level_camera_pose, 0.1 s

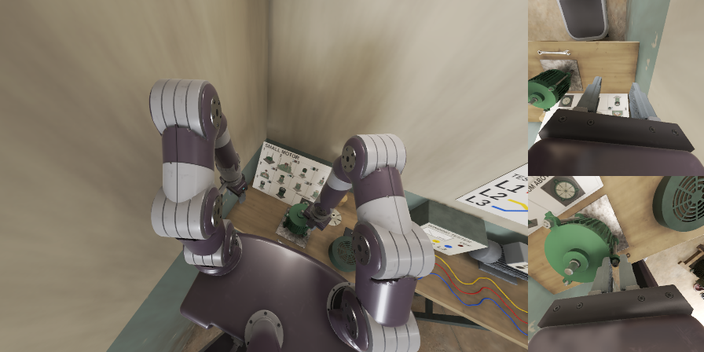R 207 758 257, 0 100 0, 72 0 -69, 16. L -112 650 345, 0 100 0, -78 0 62, 50. Base. Camera 948, 0 83 56, 100 0 0
R552690314500600500572500431016 L472663336500600500422500562050 B500500500

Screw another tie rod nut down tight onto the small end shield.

R552689314500600500596500470016
